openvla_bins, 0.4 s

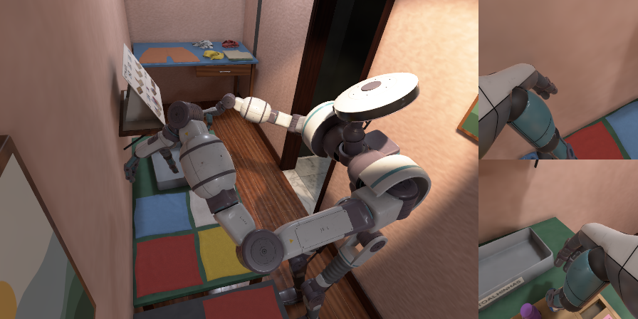R -237 -177 1762, -30 95 10, -88 -32 36, 46, tips 22 25 153, 30 91 154, 6 91 154. L -292 43 983, -7 78 62, 96 -12 26, 119, tips 22 14 152, 30 -130 154, 6 -130 154. Base. Camera 1110, 7 -78 -62

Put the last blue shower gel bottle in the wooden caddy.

92 105 153 174 145 113 100 128 128 128 128 128 128 128 128 128 128 128 128 128 128 128 255 128 128 128 128 128 128 128 128 128 128 128 128
